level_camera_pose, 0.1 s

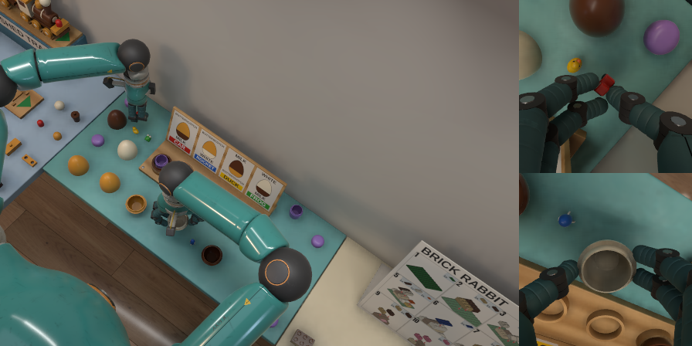R -47 1158 426, 0 100 0, -100 0 9, 45, tips 0 -32 145, 12 31 146, -12 31 147. L -166 1163 728, -1 100 0, 11 0 99, 2, tips 0 9 145, 12 -14 147, -12 -5 145. Base. Camera 1216, 12 89 44, 99 -13 0
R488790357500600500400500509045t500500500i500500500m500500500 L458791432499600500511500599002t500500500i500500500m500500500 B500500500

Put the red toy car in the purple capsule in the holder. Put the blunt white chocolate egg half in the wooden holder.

R494786361500600500400500497030t500506499i500496499m500495499 L463785423499600500501500600000t500495498i500507498m500501500
